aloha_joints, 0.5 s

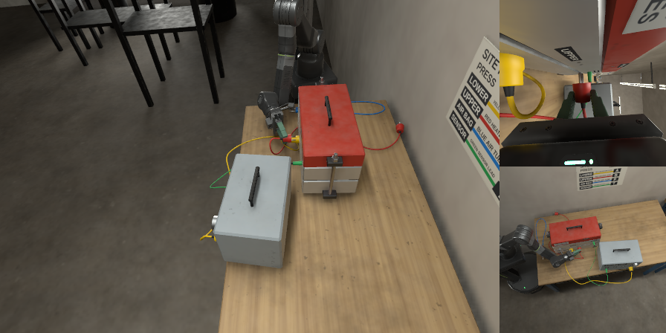R joints 36 57 95 -49 -61 -67, 657 -309 976, 98 9 -17, 18 -2 98, 29. Torso joints 482. Base. Camera 1535 -532 1800, -68 5 -73, 18 98 -10
[0.632, 1.000, 1.666, -0.851, -1.060, -1.175, 0.27, 0.482, 0.000, 0.000, 0.000]

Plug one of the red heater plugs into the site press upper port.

[0.626, 1.002, 1.670, -0.837, -1.070, -1.185, 0.00, 0.482, 0.000, 0.000, 0.000]
